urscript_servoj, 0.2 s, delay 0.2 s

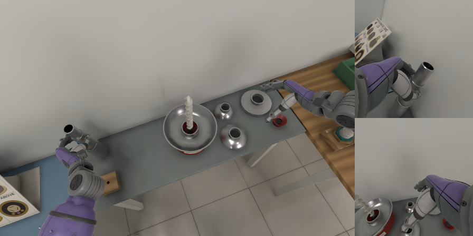R joints 126 50 -71 90 -101 58 -111, 670 -149 268, 14 63 -76, 98 -22 0, 96, tips 15 -12 123, 21 106 124, 4 106 125, -13 107 122. L joints 131 70 -99 90 28 -54 149, 696 481 205, 86 -13 -50, -15 -99 0, 36, tips 14 -22 124, 24 -72 125, 6 -73 125, -10 -42 57. Torso joints 283. Base. Camera 377 139 825, 47 -1 -88, -16 -98 -8
servoj([2.1972, 0.8723, -1.2402, 1.5756, -1.7645, 1.0156, -1.9426]) # right
rq_move(0) # right
set_thumb([0.015, -0.012, 0.123]) # right
set_index([0.021, 0.106, 0.124]) # right
set_middle([0.004, 0.106, 0.125]) # right
set_ring([-0.013, 0.107, 0.122]) # right
servoj([2.2836, 1.2153, -1.7328, 1.5703, 0.4834, -0.9445, 2.5925]) # left
rq_move(160) # left
set_thumb([0.014, -0.022, 0.124]) # left
set_index([0.024, -0.072, 0.125]) # left
set_middle([0.006, -0.073, 0.125]) # left
set_ring([-0.010, -0.042, 0.057]) # left
set_torso([0.283])
set_base([0.000, 0.000, 0.0000])

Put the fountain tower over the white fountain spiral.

servoj([2.1957, 0.8727, -1.2387, 1.5761, -1.7649, 1.0161, -1.9427]) # right
servoj([2.4249, 1.1930, -1.7053, 1.6480, 0.6275, -1.0318, 2.4421]) # left
rq_move(199) # left
set_thumb([0.016, -0.042, 0.119]) # left
set_index([0.023, -0.062, 0.123]) # left
set_middle([0.006, -0.063, 0.122]) # left
set_ring([-0.010, -0.042, 0.056]) # left
